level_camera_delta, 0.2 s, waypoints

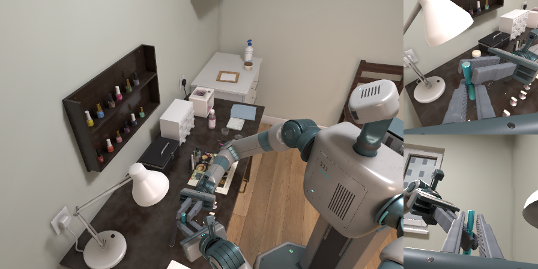R -55 776 558, -28 -46 -84, -95 1 31, 24. L -60 814 553, -49 48 73, 83 -1 56, 15. Camera 1094, 0 62 79, 100 0 0

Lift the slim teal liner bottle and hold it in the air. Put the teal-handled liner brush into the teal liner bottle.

R501498502515500496501 L500500500500499500494
